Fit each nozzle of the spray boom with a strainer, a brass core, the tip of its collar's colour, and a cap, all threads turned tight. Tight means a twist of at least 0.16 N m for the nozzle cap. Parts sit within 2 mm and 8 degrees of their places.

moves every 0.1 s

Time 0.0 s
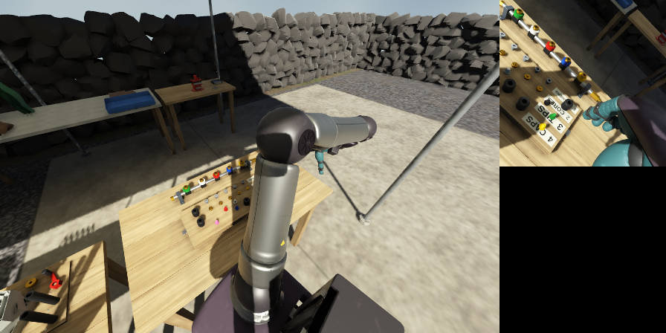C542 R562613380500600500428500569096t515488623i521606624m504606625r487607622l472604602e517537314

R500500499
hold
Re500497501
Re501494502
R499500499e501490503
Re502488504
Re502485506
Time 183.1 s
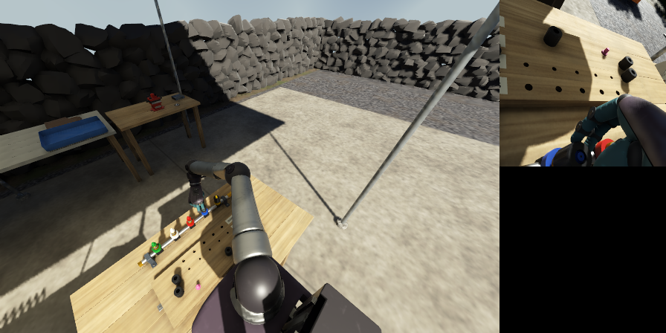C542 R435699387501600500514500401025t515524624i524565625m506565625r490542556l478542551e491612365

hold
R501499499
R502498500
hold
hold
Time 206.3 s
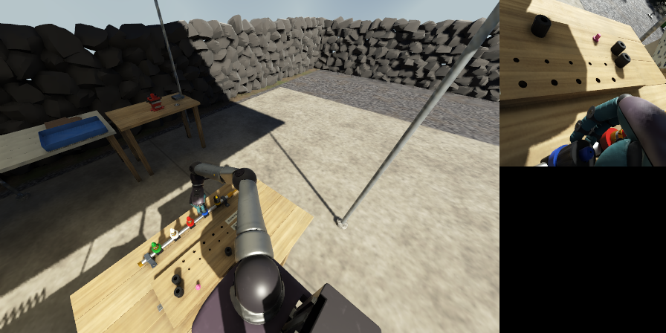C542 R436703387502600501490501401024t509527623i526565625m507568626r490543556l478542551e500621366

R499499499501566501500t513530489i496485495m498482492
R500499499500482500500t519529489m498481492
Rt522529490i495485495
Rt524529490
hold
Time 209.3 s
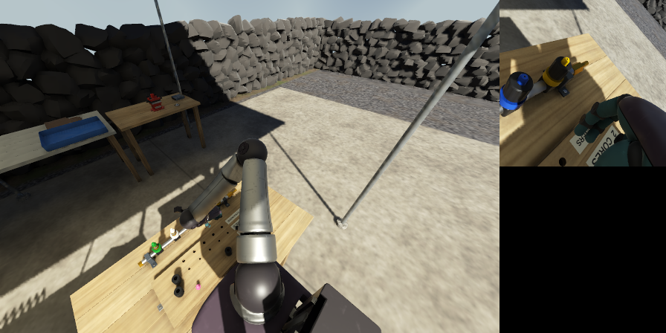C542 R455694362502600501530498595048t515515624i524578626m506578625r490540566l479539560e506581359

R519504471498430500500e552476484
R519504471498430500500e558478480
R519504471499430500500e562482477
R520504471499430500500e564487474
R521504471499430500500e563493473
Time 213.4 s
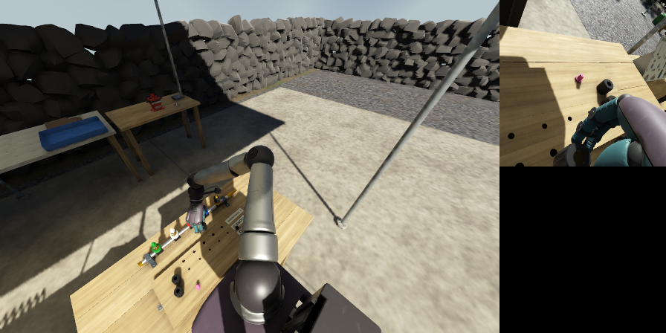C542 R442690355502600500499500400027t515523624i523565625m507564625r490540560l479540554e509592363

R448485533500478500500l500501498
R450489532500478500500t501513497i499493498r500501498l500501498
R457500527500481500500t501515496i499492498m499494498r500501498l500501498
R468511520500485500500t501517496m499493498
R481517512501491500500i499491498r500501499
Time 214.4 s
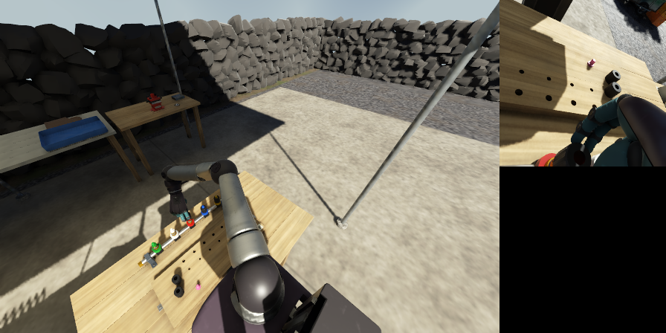C542 R420692370502600500531500405026t515523624i524565625m506564625r489543556l478542551e479606361

hold
R501500499
R501501499
R501503498e500506501
R501505498
R501506499
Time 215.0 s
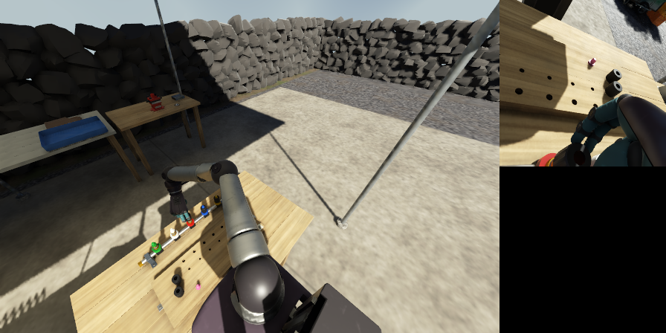C542 R420694370502600501531500405026t515523624i524565625m506564625r489543556l478542551e480607361

R501506499
R501507499
R501507499
R501507499
R501506499
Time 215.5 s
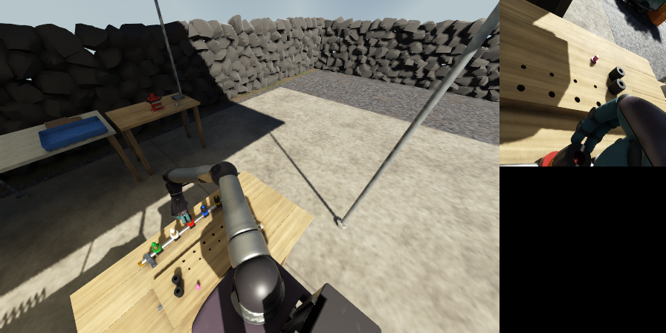C542 R420697369502600501531500405026t515523624i524565625m506564625r489543556l478542551e479609361

R501506500
R501506500
R500507500
R500507499
R501506499
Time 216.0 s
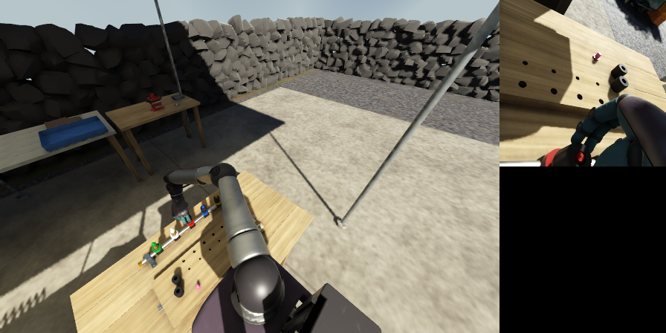C542 R419699370502600501531500405026t515523624i524564625m506564625r489543556l478542551e478610361

R502505499t500513497
R501498499t500514497
R500496499t500512497
hold
hold
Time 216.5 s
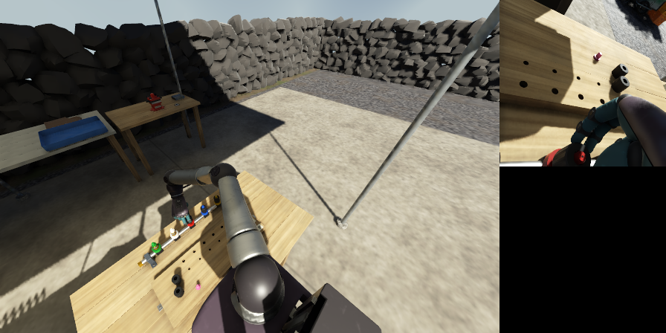C542 R420700370502600501531500405026t515523624i524565625m506564625r489543556l478542551e478610361

hold
hold
hold
R502500500
R502501499
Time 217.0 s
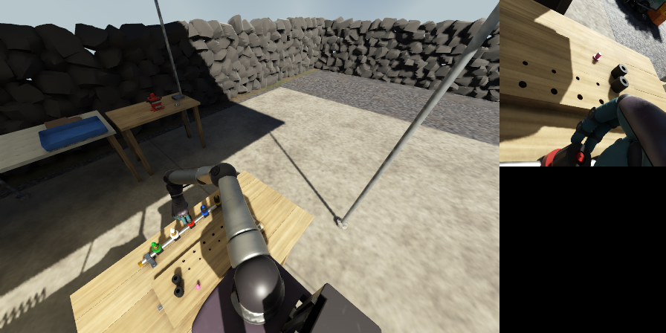C542 R420699370502600501531500405026t515523624i524565625m506564625r489543556l478542551e478610361

R502503499
R501504499
hold
hold
R501502499t500515497i499493498m500495498
Rt501522494i498490497m500491496
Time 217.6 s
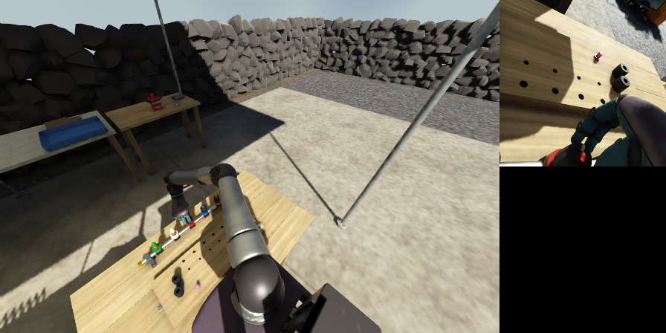C542 R420700370502600501531500405026t515523624i524564625m506564624r489543556l478542551e478611361

R501502499500503500500t502530490i498486496m500487495
R501502499500508500500t502531490
R500502499500518500500i498485496m500487495
R500502499501529500500
R500502499501544500500
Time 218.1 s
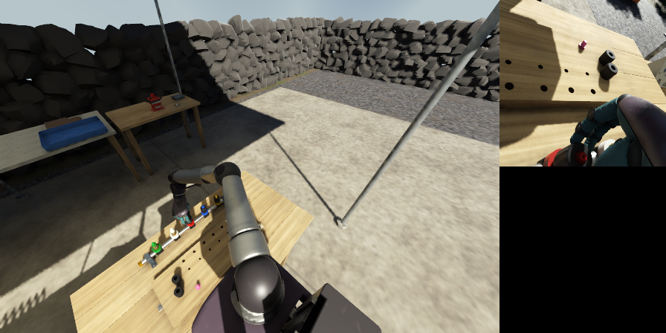C542 R420700370502600501509501400025t513524624i524563625m506564624r489543556l478542551e482610362

R499502499501554501500
R500502500501550501500t505531490i497486495
R500502500500539501500e535492505
R500502500500530500500
R500502500501526500500
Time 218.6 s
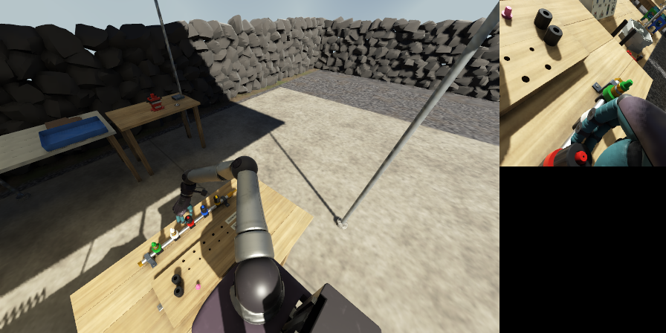C542 R419700370502600500450501413025t513523624i524564625m507564624r489543556l478542551e498605365

R500502500501524500500
R500502500501526500500
R500502500501538500500
R500503500502552500500
R500503501502563501500
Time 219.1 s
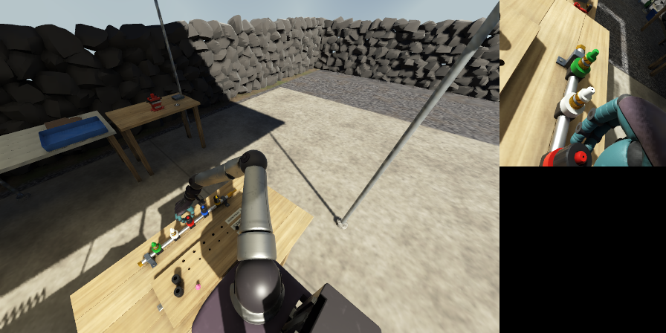C542 R418700370503600501413503451025t514523624i524563625m506563624r489543556l478542551e506597364

R500503500502568501500
R501503500501569501500t505532489
R501503500501569501500
R502503500501569500500
R502503501502567500500e403460445
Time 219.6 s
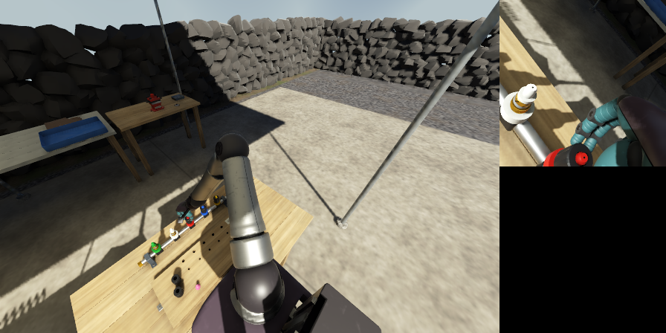C542 R418701371502600499412502547025t513523624i524563625m506563624r489543556l478542551e489574353

R503502501503562500500
R503502501503557499500
R503502500502552499500
R503502500502548499500
R502502500502545500500e454507459
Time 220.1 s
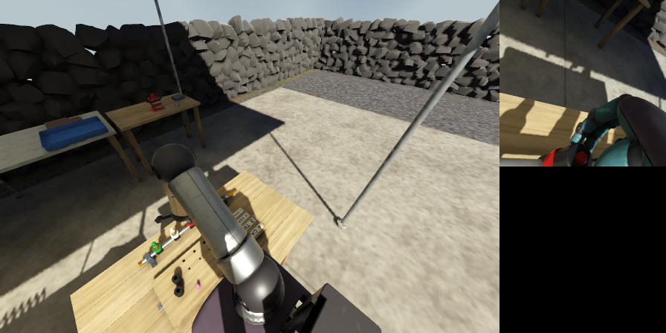C542 R419700372502600500471500596025t514523624i524563625m506563624r489543556l478542551e456566329

R502502500502544500500e477510485
R502502500501550500500e490515504
R503502500501558500500t507532489
R503503499500565500500
R503503498500568500500
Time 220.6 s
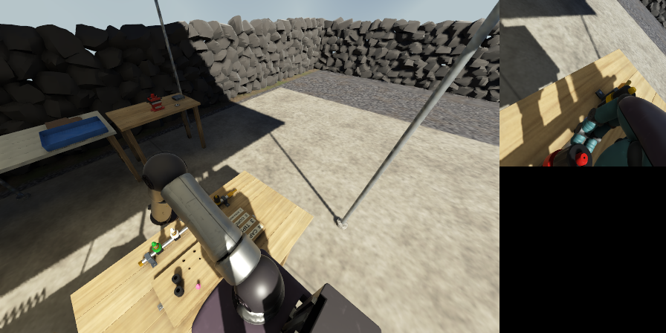C542 R420701372501600502548498588025t513523624i524563625m506563624r489543556l478542551e450572328

R503503497500569500500
R502503497500569500500
R502503497500569500500
R501503497500569500500e507544531
R501503497501569501500e521546542
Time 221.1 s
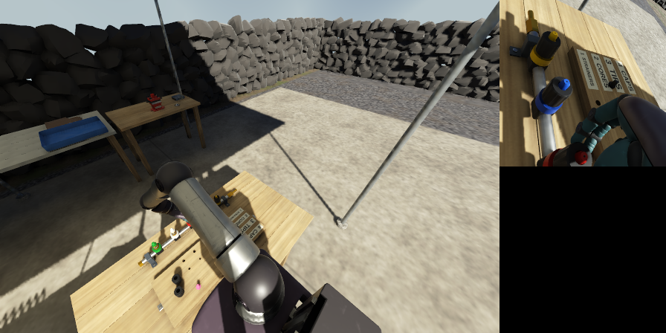C542 R420701371502600501600498507025t515524624i524564625m506564625r489543556l478542551e448587336

R501503497501570501500e532548548
R501503498500570501500e543548549
R500503498500570501500e549546546
R500503499500570501500e557539541
R500503499500570500500e564537537
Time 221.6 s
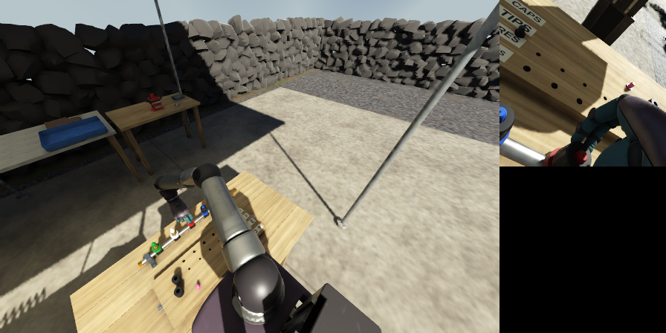C542 R420701370502600501559500419025t517524624i524564625m506563624r489543556l478542551e466604355

R500503499500570500500e572534533
R500503499501569501500e576527528
R500502500501560501500e569521520
R500502500500549501500
R501502499500532501500
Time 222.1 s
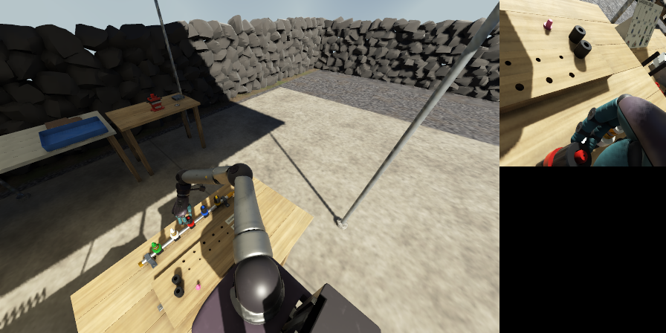C542 R419702370502600501476501403025t516524624i524564625m506563624r489543556l478542551e493614365

R501502499t503531489
hold
R501502499500502500500
hold
hold
R502501500500497500500t501519495i499491497m500492497
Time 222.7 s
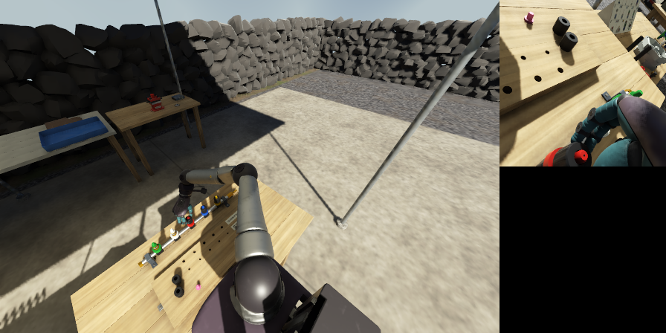C542 R419702370502600500467501406025t516524624i524564625m506563624r489543556l478542551e498614366

R502501501500491500500t500503500i500498500m500499500
R502501501500477500500t500498500i500502500m500502500
R502501501500462499500t500496500i499503500m500503500
R502502501500448499500t500493500i500509500m500509500r500499501l500499501
R501501500500439499500i499510500m500511500r500499502
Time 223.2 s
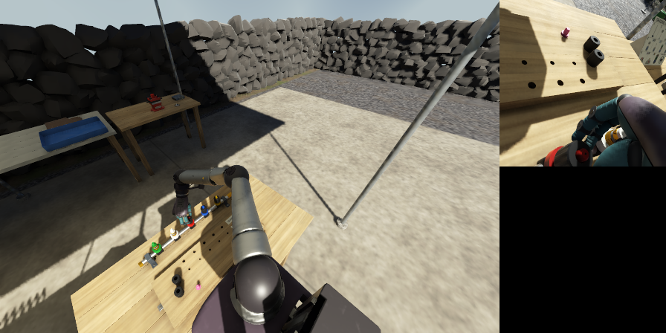C542 R420702370502600500505500400033t516520624i524569626m506568625r489543556l478541551e488617364

R501499499499435499500t499497500i500508500m500511500r500498506l501498505
R500498498499433499500t499500500i500503500m500504500r500499504l501499503
R500498499499432499500r500499507l501499503
R500498499499432499500t500501500i500499500m500498500r500499505l501499504
R500499499499432499500
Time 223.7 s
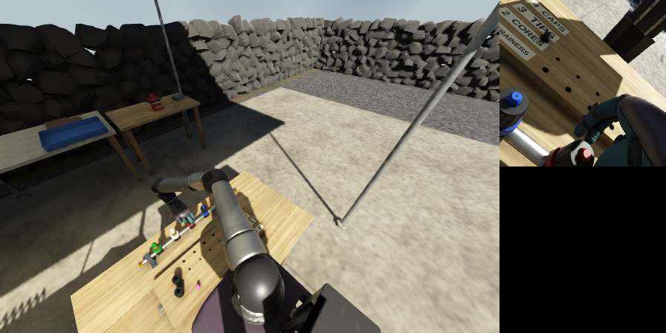C542 R420702370501600501585499448044t515517624i524576626m506577625r490541564l478539556e470614358

R501499499499432499500l500500503
R501499499499432499500r500500501
R501499500499433499500l500500501
R501499500499433499500
R501499499499433499500
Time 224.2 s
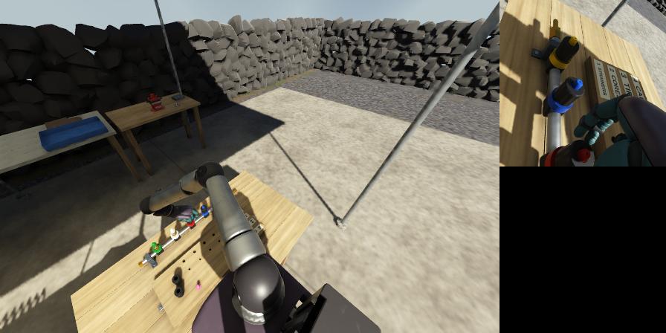C542 R420702371502600501590498543043t515517624i524576626m506576625r490540566l478539559e469603356

R501499499499433499500e522469502
R501499499499433500500
R501499499499433500500
R501498499498433500500e539473505
R501499498498433500500
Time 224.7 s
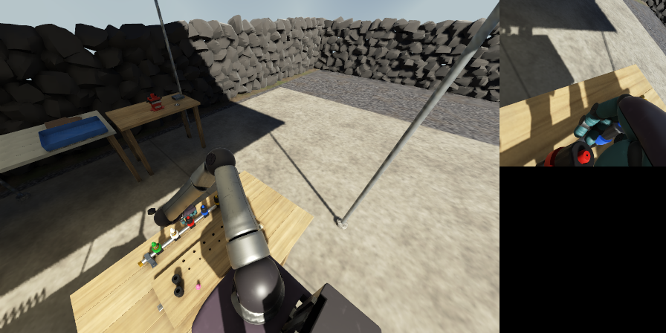C542 R419701371502600501513499599043t515517624i524576626m506576625r490540566l478539559e480589357

R502499499499433500500
R502499499499433500500e545482503
R502499499499433500500
R501499499499433500500
R501499500499433501500
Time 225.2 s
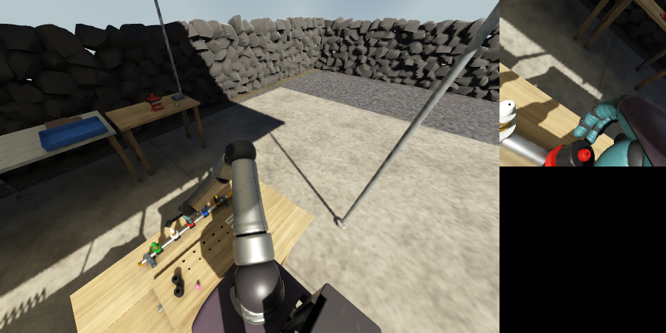C542 R419701370503600501424502565043t515517624i524576626m506576625r490540566l478539559e496580358

R501499501498433501500
R501499502498433501500
R501499501498433500500e482508501
R502499501498433500500
R501499501498433500500
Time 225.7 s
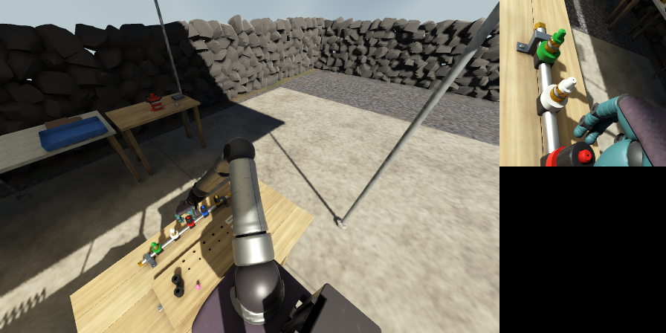C542 R419702370502600501404502471043t515517624i524576626m506576625r490540566l478539559e494580357

R501499502498433500500
R501499502499433499500e461534503
R500499501499433499500
R499499500499433499500
R499499500498435499500
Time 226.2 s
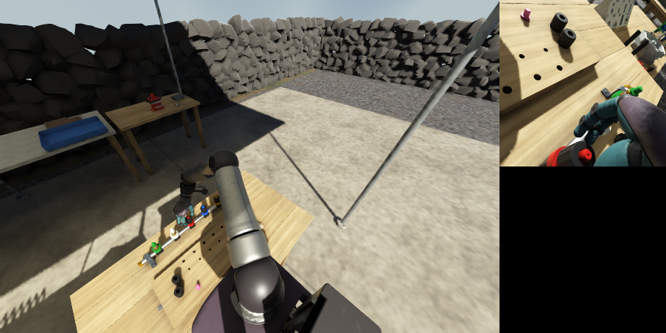C542 R420701370502600501473502404043t515517624i524576626m506576625r490540566l478539559e479593358

R498499500498444499500
R498499500499457499500
R498499500500474500500
R499499500500487500500
R500499500
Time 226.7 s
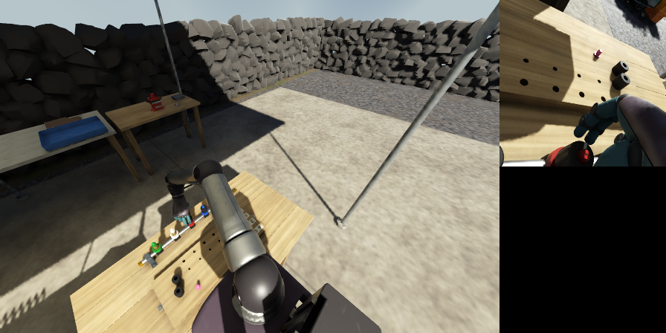C542 R420701370502600501531500405043t515517624i524576626m506576625r490540566l478539559e467600355

hold
hold
R500500499t500505500i500494500m500496500
R500500499500501500500
R501500499500504500500i500494500m500496500
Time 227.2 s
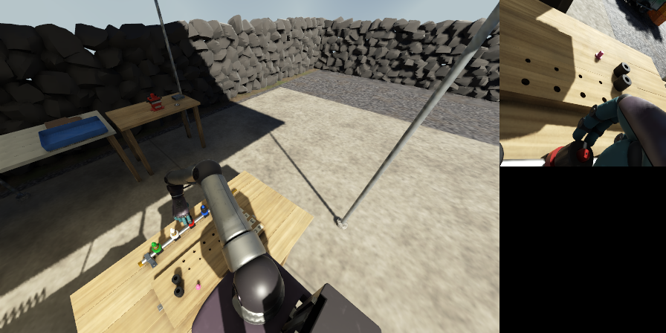C542 R420701370502600500531500405035t515521624i524571626m506573625r490540566l478539559e467601354

R501500500500508500500t500504500i500494499m500496500
R501500500501518500500i500494500m500496501
R501500500501529500500t500504500i500495500m500496500
R501499499501544501500t500499500i499500500m500496500
R501499500501556501500m500495500
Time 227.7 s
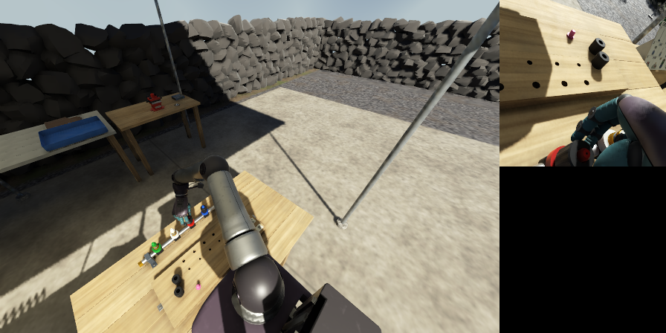C542 R420702370502600501493501400030t514523624i524567626m506568625r490540566l478539559e473598357

R501499500501564501500t501506499i499495499m500498499
R501499500501568501500t502519496i499488498m500492497r500500498l501501498e543466503
R501499500501569501500t503529491i498483495m499488494r500500497
R501499500501569501500t504531489i498483494m499486494l501501497
R501499500502569501500t504532489i497482494r500500497
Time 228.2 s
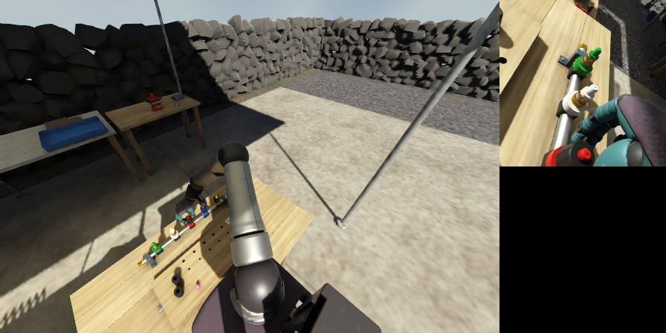C542 R419702370502600500413502452025t514525624i524565625m506565624r490540563l479540557e489584358

R501499500502569501500m500487495r500500497l501500498
R501499500502568500500l500500498
R501499500502568500500t505532488r500500497l500500498
R502499500502568500500e511508505
R502499500502568500500i498483494r500501497l500501498
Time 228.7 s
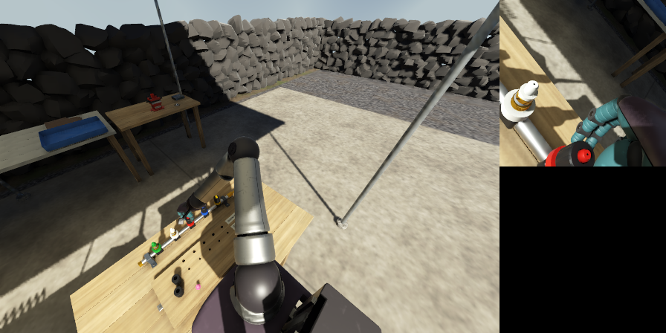C542 R419702370502600500413502549025t514525624i524565626m506565625r490540560l479540554e498579357

R502499500502568500500e485521507
R501499499502568500500
R501499499502568499500i497482494r500501498l500501498
R501499499502568499500e452522497
R501499499502568499500
